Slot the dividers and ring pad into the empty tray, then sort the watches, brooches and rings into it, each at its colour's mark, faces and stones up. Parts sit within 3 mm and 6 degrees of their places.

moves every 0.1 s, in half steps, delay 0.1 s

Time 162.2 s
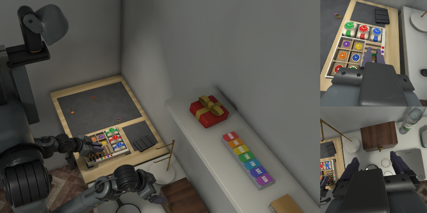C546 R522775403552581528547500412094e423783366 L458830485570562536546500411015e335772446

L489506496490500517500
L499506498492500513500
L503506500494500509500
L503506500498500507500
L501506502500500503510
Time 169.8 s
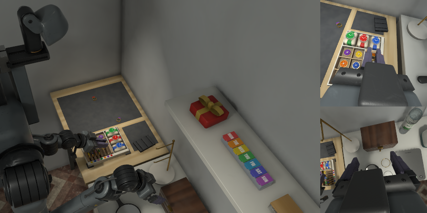C546 R522775403552581527547500412094e423784366 L463824488573556539547500412014e337775455

hold
hold
L501500502
hold
hold
L497510500
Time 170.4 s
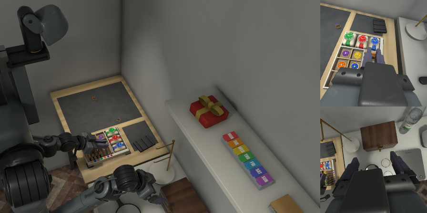C546 R522775403552581528547500412094e423784366 L464825488575553539546500411014e336775456

L497520500
L497520500
L497514500
L499510498
L499510498
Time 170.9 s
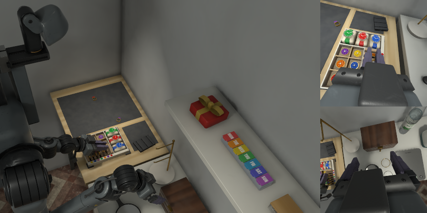C546 R522775403552581528547500412094e423784366 L463829488575553539546500411014e337775456

L498510497
L496506498
L493502498496500508500
L488500494494500515500
L484500492492500519500
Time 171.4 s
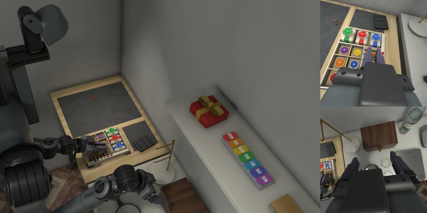C546 R522775403552581528547500412094e423784366 L463830488574555539546500411014e337775456

L483502490488500521500
L484504492488500521500
L487506492492500519500
L492506496492500513500
L500506500493500510500
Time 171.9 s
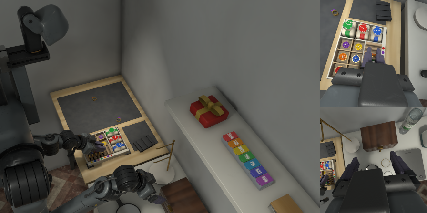C546 R522775403552581528547500412094e423784366 L460830486564569534546500411015e338776454

L502508503496500508500
L504506502498500504510
L504504502500500503507
L501502502
hold
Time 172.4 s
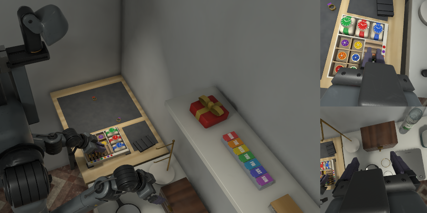C546 R522775403552581528547500412094e423784366 L460832486559574531546500411014e341777454

hold
hold
hold
hold
hold
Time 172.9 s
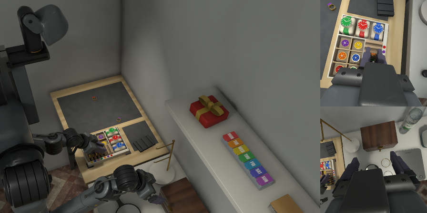C546 R522775403552581528547500412094e423784366 L460832486559574531546500411021e341777454

hold
hold
hold
hold
L492488496
L488476497497498500500
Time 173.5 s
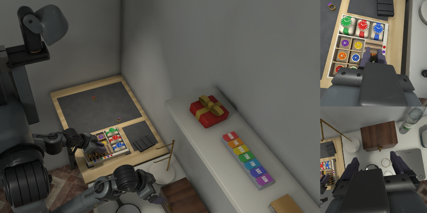C546 R522775403552581528547500412094e423784366 L460832486559574531546500411021e341777454

L494482509490492503500
L506492531480482510505
L517496560472476513500
L523500583469470516500
L527504602469468518500
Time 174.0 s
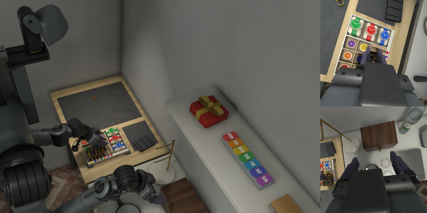C546 R522775403552581527547500412094e423784366 L461828495549583526559490420021e347779453

L531502614468466521500
L533502620470464523500
L534504622472464523500
L533504620475464524500
L530506616478462524500
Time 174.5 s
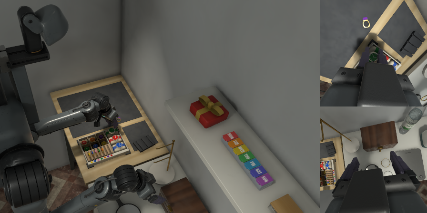C546 R522775403552581528547500412094e423784365 L470830527524596512584486448026e380783467

L524508602481464524500
L519512581484470525500
L511520552489478518500
L505524526494488512500
L499518506498494507500
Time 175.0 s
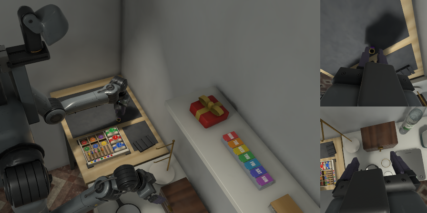C546 R522775403552581528547500412094e423784365 L475833549502600501597498474026e405774491

L498506501500498503500
hold
hold
L500514500
L498528501500498500500
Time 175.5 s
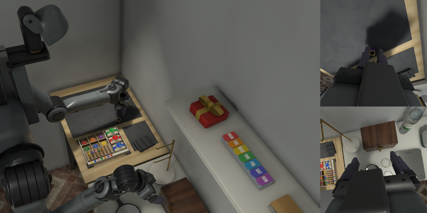C546 R522775403552581528547500412094e423784366 L475835549500600500597500476026e407772493

L497534500
L500530500
L500522500
L500514500500498500485
hold
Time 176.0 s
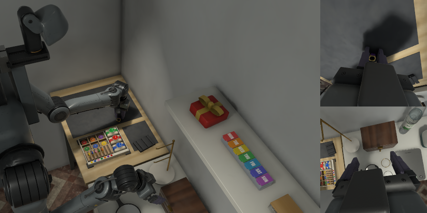C546 R522775403552581528547500412094e423784366 L475843549500600500597500477026e409771492

L500502500
hold
hold
hold
L500498500
L500490500500500500496
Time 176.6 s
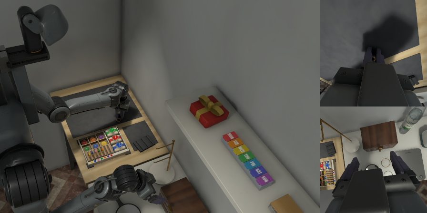C546 R522775403552581528547500412094e423784366 L475843549500600500597500478014e410771492

L500478500
L500466500502502499500
L499456498505502496500
L498448487513508490500
L497444470521518484500
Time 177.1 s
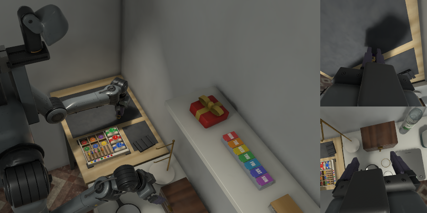C546 R522775403552581528547500412094e423784366 L475833548504600505597498475014e404775491

L491454439529528478500
L489464413535536473500
L486476395538538471500
L484484389538538471500
L486488388537538472500
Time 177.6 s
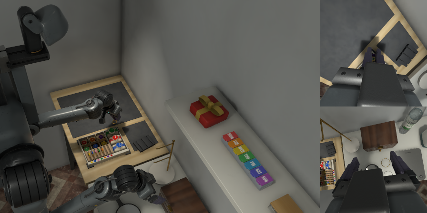C546 R522775403552581528547500412094e423784366 L472824528529591528584489447014e380783478

L487492387537536472500
L488496388537536472500
L488498391536538471500
L490502410532534473500
L491506432528526477500
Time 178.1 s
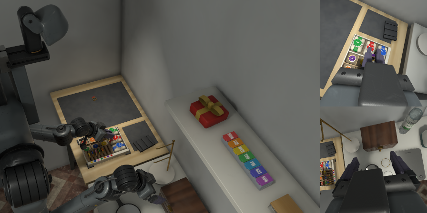C546 R522775403552581528547500412094e423784366 L468822498562567540558494419014e349781471

L496512458521520482500
L500518480513514488500
L501512492507506492500
L502504499503502498500
hold
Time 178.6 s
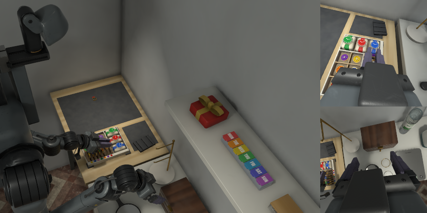C546 R522775403552581528547500412094e423784366 L467825490575553539546500411014e340778473

hold
hold
hold
L497508500
L497516500
L497518500
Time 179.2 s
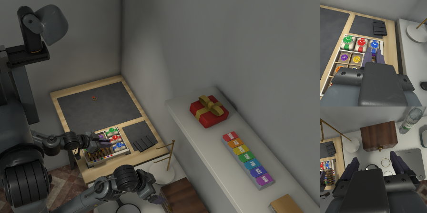C546 R522775403552581528547500412094e423784366 L467826490575553539546500411014e340778473

L497516500
L499512498
L499508498
L499506498
L496506498498500501500
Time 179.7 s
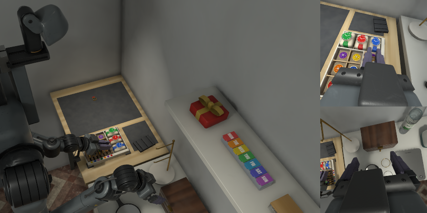C546 R522775403552581528547500412094e423784366 L467830490575553539546500411014e341778472

L492506496496500508500
L488504494492500516500
L486502491490500520500
L483502490488500521500
L484504492490500520500
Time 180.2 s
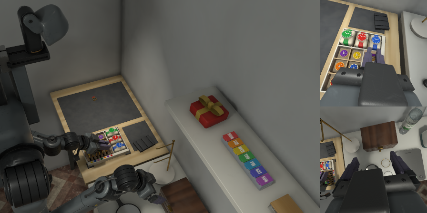C546 R522775403552581528547500412094e423784366 L466830489571561537546500411015e341778472

L490502493490500517500
L496504498492500513500
L502506499494500509500
L503508500496500508500
L504508502498500504510
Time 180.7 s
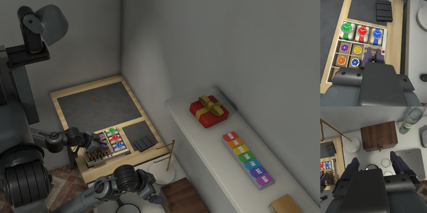C546 R522775403552581528547500412094e423784366 L463831488561573532546500411014e343779471

L501506502500500503507
hold
hold
hold
hold
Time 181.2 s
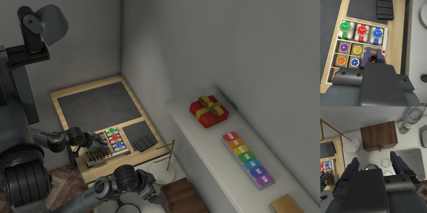C546 R522775403552581528547500412094e423784366 L464832488559575531546500411021e344779471

hold
hold
hold
hold
hold
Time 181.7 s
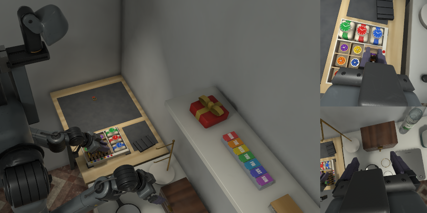C546 R522775403552581528547500412094e423784366 L464832488559575531546500411021e344779471

hold
hold
hold
hold
hold
L495488496
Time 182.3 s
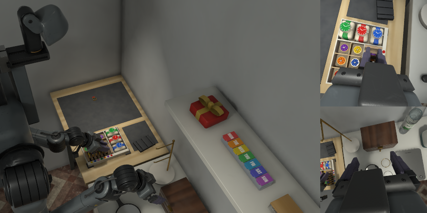C546 R522775403552581528547500412094e423784366 L464832488559574531546500411021e344779471

L488476497499498498500
L486480505493490500500
L487492522485480504505
L485496549479468506500
L478498574475458506500
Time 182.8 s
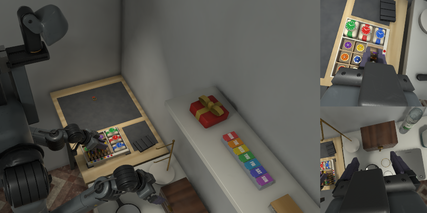C546 R522775403552581528547500412094e423784366 L461828490556577531553496415021e343779469

L471498597472454506500
L466500611472452506500
L464500618475452506500
L464502618478452507500
L464502618478454507500
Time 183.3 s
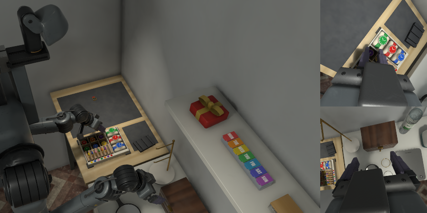C546 R522775403552581528547500412094e423784366 L452828520536588530586482452026e355782461

L464502618478454504500
L464502618478454504500
L464502618479454506500
L465502619480454507500
L464504618479454508500
